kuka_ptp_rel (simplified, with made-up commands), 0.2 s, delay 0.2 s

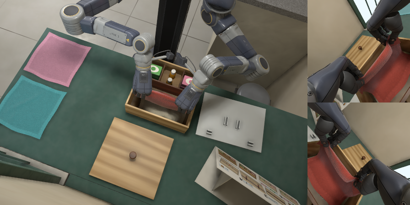R joints 15 95 -82 96 64 -80 63, 489 45 159, -1 0 -100, 94 34 -1, 1, tips 16 34 124, 22 50 126, 4 48 126, -13 47 122, -27 49 109. L joints 56 74 -64 109 66 -86 23, 491 201 157, -1 0 -100, -94 34 1, 0, tips 16 -30 123, 21 -46 124, 3 -44 124, -12 -45 120, -27 -49 109. Torso joints 499. Base. Camera 891 154 1130, -36 -6 -93, -33 94 7

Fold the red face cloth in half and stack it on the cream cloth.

R: PTP_REL {A1 -0.25, A2 -0.99, A3 -1.22, A4 -1.96, A5 -0.81, A6 1.86, A7 -1.07}
R: GRIP(0.0)
L: PTP_REL {A1 -0.81, A2 -0.78, A3 -1.04, A4 -2.06, A5 -1.21, A6 1.61, A7 -1.07}
L: GRIP(0.0)
SET_torso({t1 -1.1})
